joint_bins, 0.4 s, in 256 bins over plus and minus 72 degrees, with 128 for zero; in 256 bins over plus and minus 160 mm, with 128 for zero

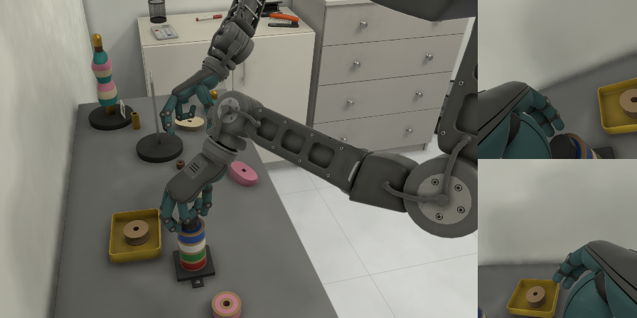R joints -7 63 -48 126 -16 -33 118, 363 -155 200, 16 63 -76, 97 -24 0, 68, tips 15 5 125, 24 88 125, 6 88 125, -10 40 66. L joints 13 20 -60 102 -15 -83 80, 416 46 134, 1 -1 -100, -95 -30 0, 46, tips 15 -16 124, 23 -77 125, 6 -77 125, -10 -40 66. Torso joints 576. Base. Camera 517 650 702, -26 -77 -58, -95 31 0

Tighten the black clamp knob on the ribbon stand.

128 128 128 128 128 128 128 182 128 128 128 128 128 128 128 128 128 128 128 128 126 101 143 106 113 96 167 121 128 128 128 128 128 128 128 128 128 128 128 128 128 128 128 128
